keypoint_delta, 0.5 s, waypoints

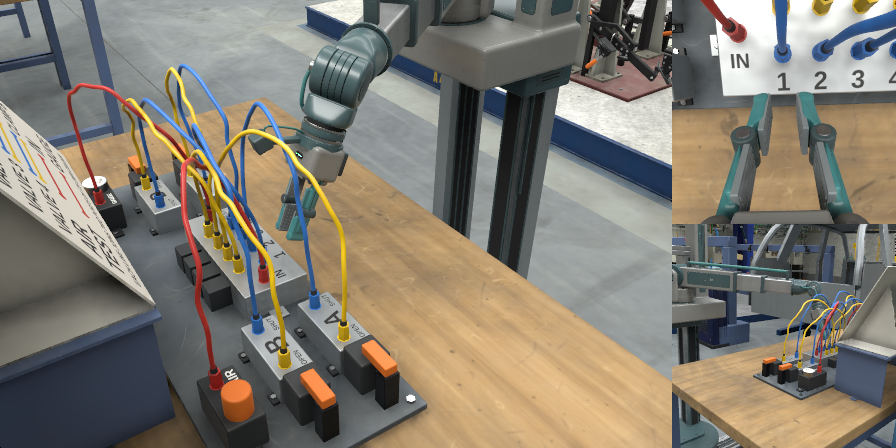R -80 535 804, -34 91 -22, -53 0 85, 20. Camera 633, -2 55 83, 100 3 0

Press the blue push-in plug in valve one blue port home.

R506443513612521517564521593
